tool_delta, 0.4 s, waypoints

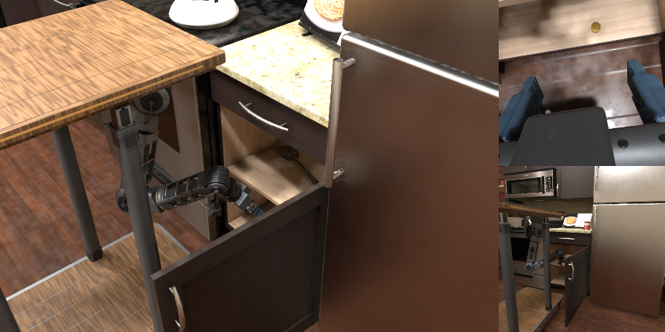R -25 1167 1348, 44 83 33, 65 -4 -76, 94. Camera 1518, -2 59 81, 100 3 0

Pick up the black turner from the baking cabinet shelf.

R633477576511530470458
